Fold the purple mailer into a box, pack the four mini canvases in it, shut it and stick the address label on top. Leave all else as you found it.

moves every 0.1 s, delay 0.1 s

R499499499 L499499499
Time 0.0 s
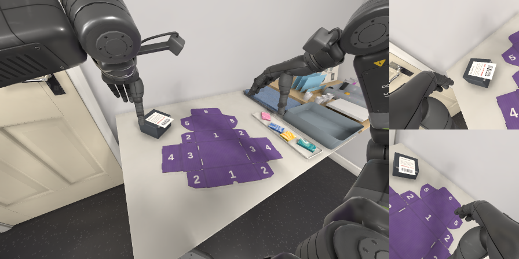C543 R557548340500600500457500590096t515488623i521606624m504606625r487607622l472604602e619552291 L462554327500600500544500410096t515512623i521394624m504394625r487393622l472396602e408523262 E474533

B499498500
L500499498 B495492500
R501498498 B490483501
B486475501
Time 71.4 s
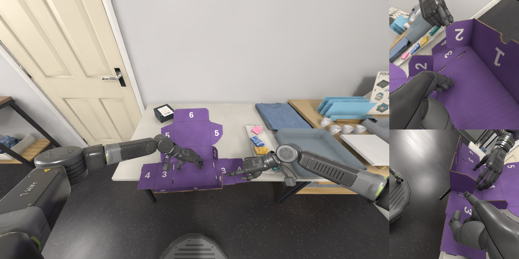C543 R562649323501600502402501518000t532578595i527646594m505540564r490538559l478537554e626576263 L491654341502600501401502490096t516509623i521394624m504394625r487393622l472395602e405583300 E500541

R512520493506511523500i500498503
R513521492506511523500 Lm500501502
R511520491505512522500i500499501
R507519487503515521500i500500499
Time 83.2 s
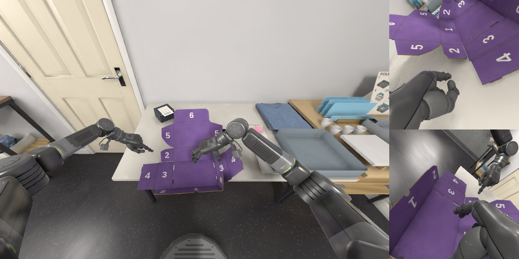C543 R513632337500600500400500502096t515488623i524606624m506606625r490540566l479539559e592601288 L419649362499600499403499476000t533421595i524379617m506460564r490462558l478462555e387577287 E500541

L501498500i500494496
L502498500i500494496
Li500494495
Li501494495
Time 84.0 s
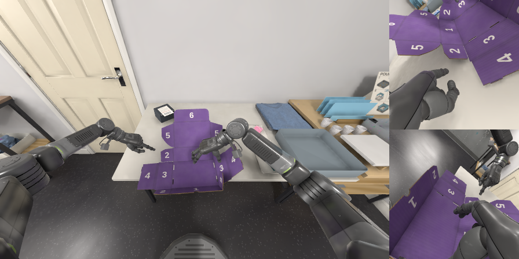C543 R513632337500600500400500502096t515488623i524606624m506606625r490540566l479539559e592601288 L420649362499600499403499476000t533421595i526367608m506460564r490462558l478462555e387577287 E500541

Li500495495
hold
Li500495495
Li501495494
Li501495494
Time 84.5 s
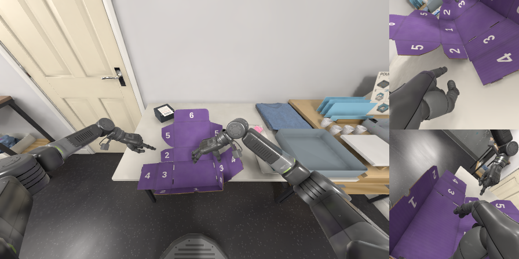C543 R513632337500600500400500502096t515488623i524606624m506606625r490540566l479539559e592601288 L419649362499600499403499476000t533421595i526362604m506460564r490462558l478462555e387577287 E500541

Li501495494
hold
Li500495494
Li500496495
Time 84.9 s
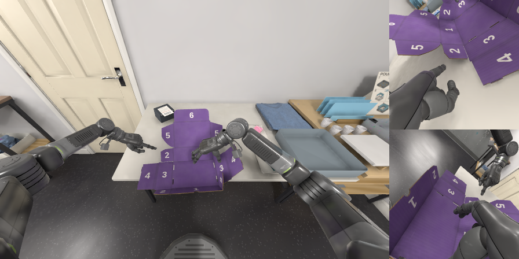C543 R513632337500600500400500502096t515488623i524606624m506606625r490540566l479539559e592601288 L419649362499600499403499476000t533421595i527358599m506460564r490462558l478462555e387577287 E500541

hold
hold
hold
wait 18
R490520498 L505509496500500501500
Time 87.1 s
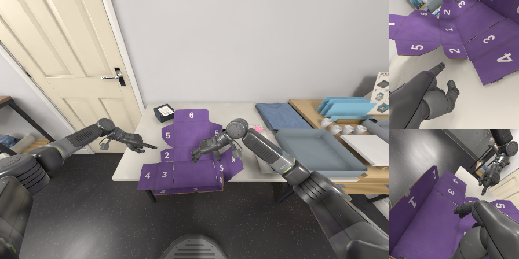C543 R513632337500600500400500502096t515488623i524606624m506606625r490540566l479539559e592601288 L419649362499600499403499476000t533421595i527355595m506460564r490462558l478462555e387577287 E500541

R480541496 L510519492500500502500
R481549496 L515522491500501502500
R489541498 L517517494500500502500
R496531498 L521516495e507505505
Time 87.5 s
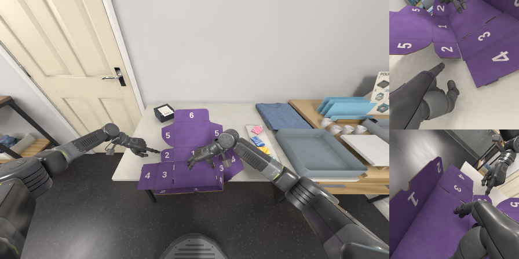C543 R506648336500600500400500502096t515488623i524606624m506606625r490540566l479539559e587606287 L424657360496600499403496477000t533421595i527355595m506460564r490462558l478462555e388580287 E500541

R500519499 L523511496500500501500
R501509500 L515499492500499502500
L507488487499497504500
R502505498 L501483486499496504500i501497496
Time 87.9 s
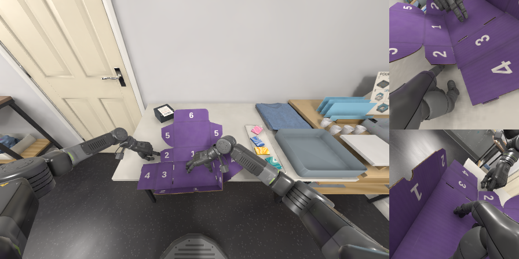C543 R505654337498600501400498501096t515487623i524606624m507606624r490540566l479539559e584610285 L430659357493600498403493475000t533421595i526355595m506460564r490462558l478462555e389581288 E500541

R502505498 L502483485499496504500i502496494
L503482485498496504500i502496494
Rt500501500m499500502 L506480483498496505500i502496494
L512476481497494507500i502496494
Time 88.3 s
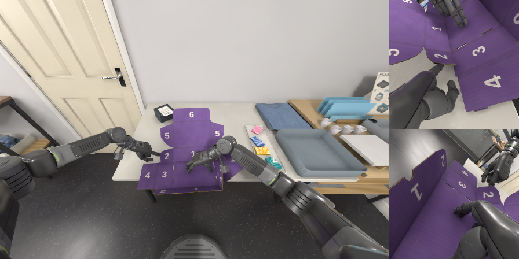C543 R505654337498600501400498502096t515487623i524606624m507606624r490540566l479539559e585610285 L431652351487599495406486469000t533421595i528352592m506460564r490462558l478462555e383575284 E500541

L519474478496491510500i501497494e495476501
L526476477494487511500i500499498
L531479478493483511500i500499499
L534483481493481512500
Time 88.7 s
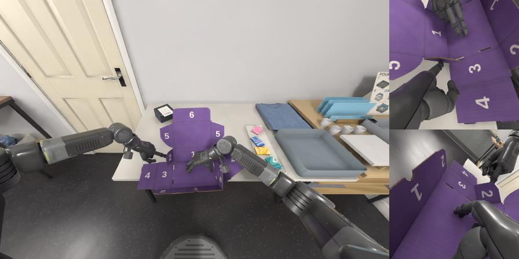C543 R505654337498600501400498502096t515488623i524606624m507606625r490540566l479539559e585610285 L439643341474596486415470457000t533421595i527352591m506460564r490462558l478462555e381566285 E500541

L536487484492479512500i502498496
Rm499501501 L538493488492477510500i503500500
Rt501501500 L538497491492476508500i503504505e533497528
L537502496493476506500i502509511e533499525
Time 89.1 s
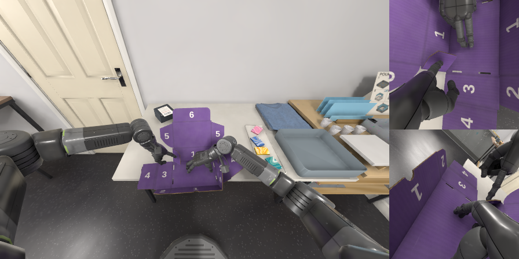C543 R505654337497600501400497502096t515488623i524606624m507606625r490540566l479539559e585610285 L454638334467588466438453437000t533421595i528351590m506460564r490462558l478462555e389562294 E500541

Rt501502500 L533505500494477505500i500509511
R501506499499501497500t501504501 L524506501495482503500i498510511
Rm498500501 L514505502497489501500i496506506
Rt500504501 L507503502499493500500i495500499
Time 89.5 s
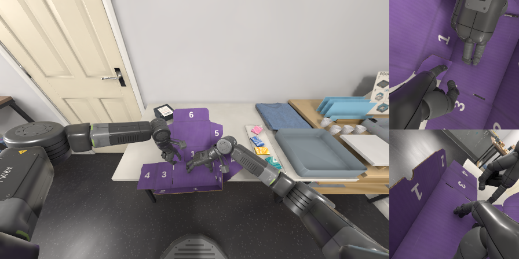C543 R505654337497600501400497502096t516489623i524606624m507607625r490540566l479539559e584610285 L466640333474583450462444427000t533421595i528363604m506460564r490462558l478462555e402563303 E500541

Rm498499501 L502502502500497500500i495494493
Rt501503501m498499501 L488497500502509499500i497492491
L473493498504520497500i500489487
L463492499506524495500i505490487
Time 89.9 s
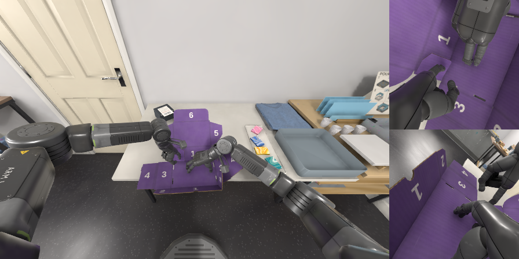C543 R505654337497600501400497502096t515490623i524606624m507607625r490540566l479539559e584610285 L464640334472584453458445428000t533421595i523359599m506460564r490462558l478462555e402564303 E500541

L461495502507525493500i508493491
Rt500502500 L460500507508524492500i510499499e465496472
L458505508508523490500i506504506
L456510496509519487500i498505508
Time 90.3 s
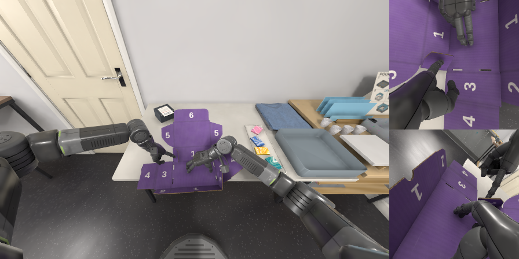C543 R505654337497600501400497502096t515490623i524606624m507607625r490540566l479539559e585610285 L448639336468591473429458443000t533421595i532351590m506460564r490462558l478462555e388562293 E500541

Rm497499501 L456515480510514485500i495504506
Rt500502501 L458517465510510484500i495502503
Rt500503501 L463518456509507483500i497500500
L473517448508504485500i499500500
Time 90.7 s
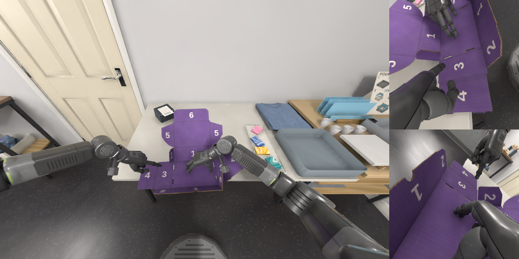C543 R505654337498600501400498502096t515490623i524606624m506606625r490540566l479539559e585610285 L430646327486599492413484454000t533421595i528356597m506460564r490462558l478462555e371565271 E500541

R502506499t501502500 L484514443506503488500
L495510441504502491500
L503509443503500493500
L522508459502500495500
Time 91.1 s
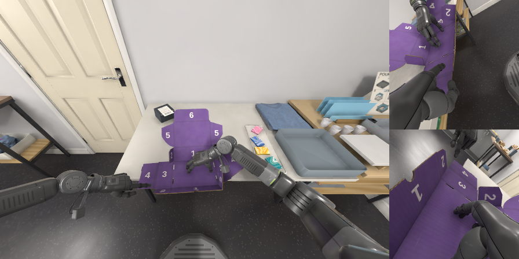C543 R505654337498600501400498502096t515491623i524606624m506606625r490540566l479539559e585610285 L425651303502600501410503457000t533421595i527356597m506460564r490462558l478462555e362562246 E500541

L537507476501500497500
Rm499500500 L530504491
Rm500500501
hold
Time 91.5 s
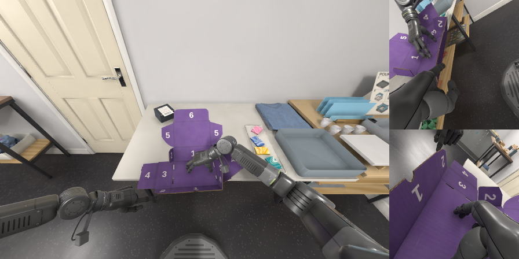C543 R505654337498600501400498502096t516492623i524606624m505606625r490540566l479539559e585610285 L436654293506600503410507457000t533421595i527356597m506460564r490462558l478462555e362563243 E500541

Rm500500501
L501499501
hold
hold
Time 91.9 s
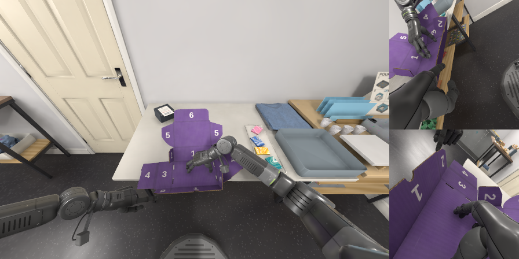C543 R505654337498600501400498502096t516492623i524606624m506606625r490540566l479539559e585610285 L436654294506600503410507457000t533421595i527356597m506460564r490462558l478462555e362563243 E500541

hold
hold
hold
Rt499500500
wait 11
Rm500500501
hold
hold
hold
Rm500501500
hold
Rt499501500
hold
Rm500500501
hold
hold
hold
hold
hold
hold
L500510510499498502500
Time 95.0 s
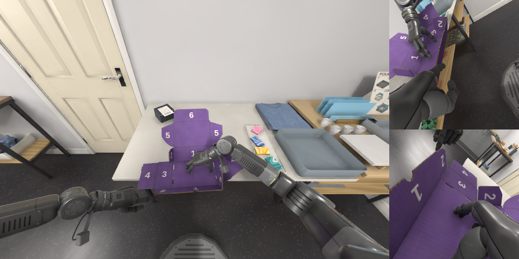C543 R505654337498600501400498503096t516492623i524606624m506607625r490540566l479539559e585610285 L436654294506600503410507457000t533421595i527356597m506460564r490462558l478462555e362563243 E500541

Rt498501500 L500517519498497505500e505510523
L500508521497500506500
L500494520497503505500
L500487518498504504500
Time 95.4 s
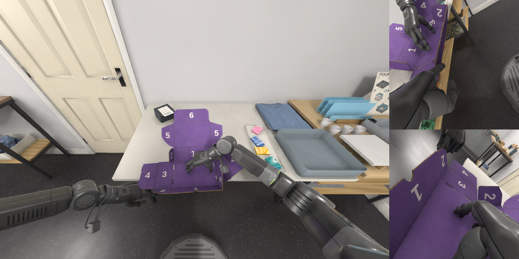C543 R505654337498600501400498503096t515492623i524606624m507607625r490540566l479539559e585610285 L435658300500600500410500456000t533421595i527356597m506460564r490462558l478462555e363566250 E500541

L500485517498505505500i499498497
Rm500500501 L502484519498506506500i499496494
Rt499501501m500500502 L505482523498507507500i498496494
L512480527497510509500
